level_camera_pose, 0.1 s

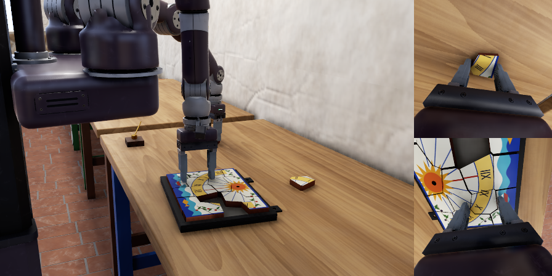R -21 387 946, 2 100 -7, -95 0 -30, 64. L 22 405 1369, 0 100 0, -56 0 83, 53. Base. Camera 431, 0 29 96, 100 -1 0
R495597486502600493405500470064 L505601592500600500444500583053 B500500500

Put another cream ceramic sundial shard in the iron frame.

R496594486502600493404500471064 L506596591500600500446500584040
